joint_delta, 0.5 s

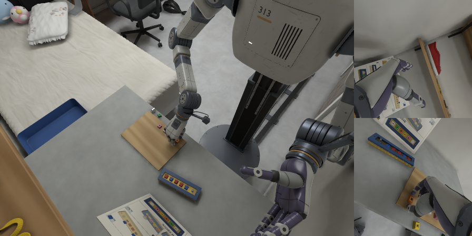R joints -3 36 -47 113 -11 -61 60, 376 -155 803, 0 0 -100, 100 1 0, 17, tips 15 24 124, 15 69 126, 6 43 74, -10 40 66, -21 39 59. L joints 3 19 -9 142 -7 -57 131, 525 191 1257, 79 -59 14, -61 -75 26, 96, tips 15 12 123, 21 -106 124, 4 -106 125, -13 -107 122, -28 -104 102. Torso joints 838. Base. Camera 652 135 1642, -37 -38 -85, -68 73 -3

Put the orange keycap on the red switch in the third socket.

R499501501505502496499493t500504500i500494500m500500500r500500499l500500499 L500500500500500499500500 B500500500
